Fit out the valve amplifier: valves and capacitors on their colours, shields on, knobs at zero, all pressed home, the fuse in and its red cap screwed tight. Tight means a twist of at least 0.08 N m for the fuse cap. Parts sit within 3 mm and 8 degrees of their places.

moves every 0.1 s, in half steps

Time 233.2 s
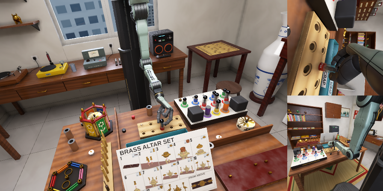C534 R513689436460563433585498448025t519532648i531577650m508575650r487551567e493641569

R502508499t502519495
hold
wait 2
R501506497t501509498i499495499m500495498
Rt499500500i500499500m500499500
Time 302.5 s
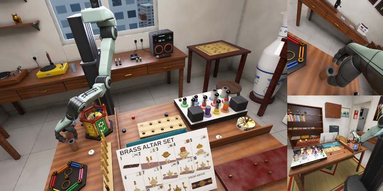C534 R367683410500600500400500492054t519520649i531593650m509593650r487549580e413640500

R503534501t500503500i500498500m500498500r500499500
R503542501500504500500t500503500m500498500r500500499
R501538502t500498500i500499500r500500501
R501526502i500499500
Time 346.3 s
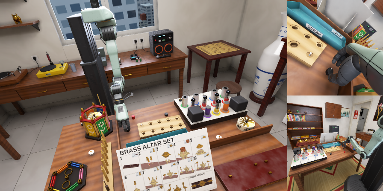C534 R451697442500600500518500402039t520527648i531585650m508585650r487548580e430669551

hold
hold
R502512499t500502500i500499500m500499500
R502522499499500498500t500503500r500500499
R500528500t501513497i499495499m500494498r500500497
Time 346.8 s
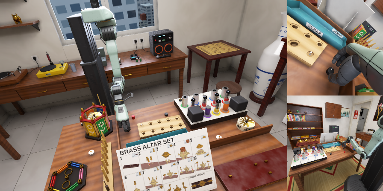C534 R451699442500600500518500402038t520528648i531585650m508585650r487548580e430669552

R500530500t500501500i500498500m500498500r500500499
R502526499t500506499i500497500m500497500
R502520499t501513497i500494499m500494499r500501497
Rt502519495i499491498m500491497r500500496
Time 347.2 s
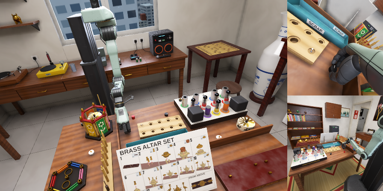C534 R451704442501600500518500402025t520537647i530580649m508580649r487549578e430669553

Rt499493502i500502501m500502501r500500502
Rt499488503i500504501m500505502r500499504
Rt499486503
Rt500497501i500500501m500501501r500500501
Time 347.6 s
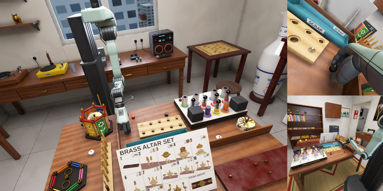C534 R451704442501600500518500402035t519529649i530583650m508583650r487548580e430669553

Rt500507500i500495500m500495500
R504504500t500510499m500494499
Rt500508499i500493499m500494499
Rt500506500i500494500m500494500
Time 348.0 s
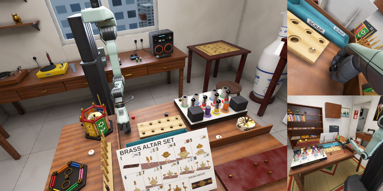C534 R451705442501600500518500402023t519536649i530578650m508578650r487548580e430669553

Rt500500499i500497500m500499500
Rt501506498i500499499m500498499r500500499
Rt501513496i499496498m500496497r500500497
Rt502519494i499493497m499493496r500500496
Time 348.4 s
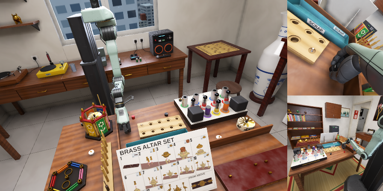C534 R451705442501600500518500402021t520537648i531577650m508577650r487548579e430669553

R503492501i499492498
R505478502t501516495m499492497r500500496
R522464507i499492498
R542456516t501515496r500500497
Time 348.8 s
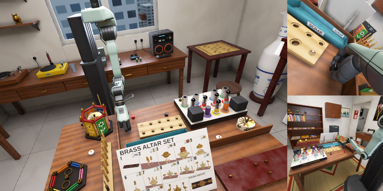C534 R453700443501600499518499402019t520539648i531576650m507577649r487548574e430669553

R566458526501502502500r500501497
R584468535
R593474539r500501497
R596476540502502499500
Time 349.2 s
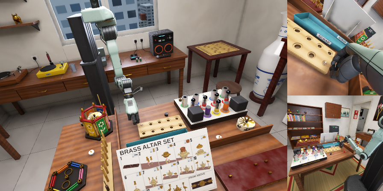C534 R470691450499600499517500401019t520538648i531576650m507576649r487549571e434669553

R596474540r500501497
R596476540
R596476540
R594476541502502499500r500502499
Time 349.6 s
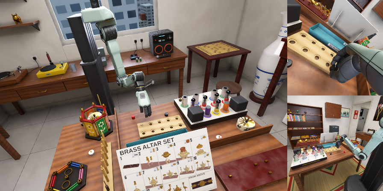C534 R491685460500600500516500401019t520538648i531576650m507576649r487550568e441668552

R596476540
R596476540
R595476538500500500500
R595476538
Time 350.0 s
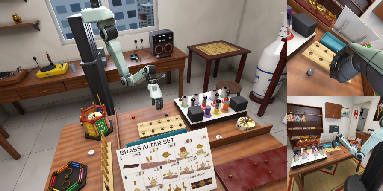C534 R512679469500600500515500401019t520538648i531576650m507576649r487552567e451665549

R594476541502502499500
R594476541
R596476540
R596476540
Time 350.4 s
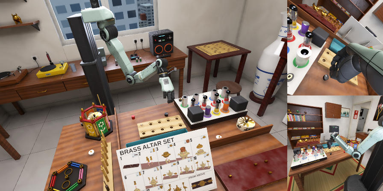C534 R533672478500600500513500401019t520538648i531576650m507577649r487552567e464661548

R596478540500502500500
R596480540
R596486540
R598494539501502497500
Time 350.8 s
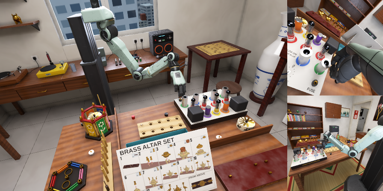C534 R554668488499600500512500401019t520538648i531576650m507577649r487552567e479653548

R598500539
R598506539
R597512537500500500500
R593518534499502498500
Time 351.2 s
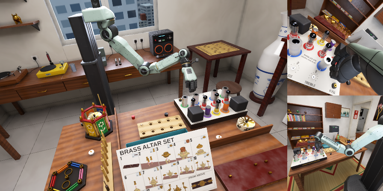C534 R576668498499600500511500401019t520538648i531576650m507577649r487552567e493643551

R587530531
R579542526t500515496i498491498m501493498
R567546519
R556544516
